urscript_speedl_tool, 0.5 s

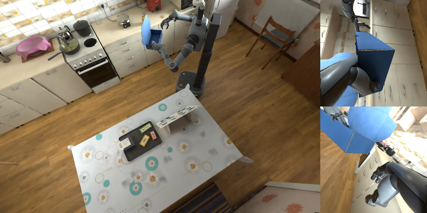R -21 1237 1839, -23 97 -4, -96 -23 -14, 46, tips 16 16 124, 26 78 125, 6 78 124, -15 79 121. L -208 1240 1476, -67 68 29, -27 15 -95, 3, tips 17 -33 123, 24 -53 125, 6 -53 124, -13 -52 121. Base. Camera 1403, -6 89 44, 100 7 0

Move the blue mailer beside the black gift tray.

speedl(in_tool([0.000, 0.000, 0.000, 0.00, 0.00, 0.00]), a=5) # right
rq_move(132) # right
set_thumb([0.000, 0.000, 0.000]) # right
set_index([0.000, 0.000, 0.000]) # right
set_middle([0.000, 0.000, 0.000]) # right
set_ring([0.000, 0.000, 0.000]) # right
speedl(in_tool([0.000, 0.000, 0.000, 0.00, 0.00, 0.00]), a=5) # left
rq_move(255) # left
set_thumb([0.000, 0.000, 0.000]) # left
set_index([0.000, 0.000, 0.000]) # left
set_middle([0.000, 0.000, 0.000]) # left
set_ring([0.000, 0.000, 0.000]) # left
set_base([0.318, 0.043, 0.555])
